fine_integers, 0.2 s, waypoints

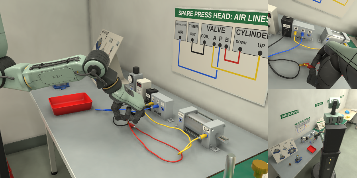R 494 141 36, -18 15 -97, 92 38 -12, 0, tips 22 44 128, 25 66 130, 8 53 76, -13 50 68. Base. Camera 741 -623 455, -26 90 -34, 96 28 0
49388,14149,3624,-16339,-24003,-309,0,2221,4351,12753,2472,6641,13006,814,5294,7646,-1334,5017,6838,0,0,0

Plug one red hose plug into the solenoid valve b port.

50142,15249,4262,-18869,-21279,-604,5,2508,5978,11856,2873,4943,11906,810,5333,7594,-1333,5091,6731,4,0,3
